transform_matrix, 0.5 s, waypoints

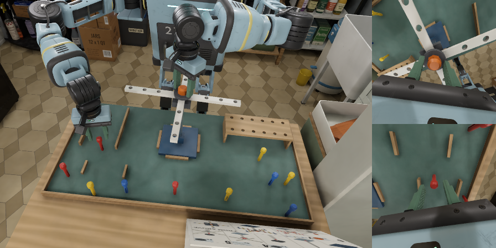R 543 -268 935, -1 0 -100, 26 -97 0, 42. L 469 7 1122, 0 0 -100, -64 -77 0, 44. Base. Camera 1061 30 1630, -66 -1 -75, -8 99 7
right matrix: 0.965 0.262 -0.006 0.543 0.262 -0.965 -0.001 -0.268 -0.006 -0.001 -1.000 0.935; gripper: 0.042
left matrix: 0.772 -0.635 -0.002 0.469 -0.635 -0.772 0.002 0.007 -0.002 0.000 -1.000 1.122; gripper: 0.044
base: 0.000 0.000 0.000

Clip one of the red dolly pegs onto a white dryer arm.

right matrix: 0.967 0.254 0.001 0.543 0.254 -0.967 0.005 -0.268 0.002 -0.004 -1.000 0.926; gripper: 0.009
left matrix: 0.773 -0.635 -0.002 0.469 -0.635 -0.773 0.002 0.007 -0.002 0.000 -1.000 1.122
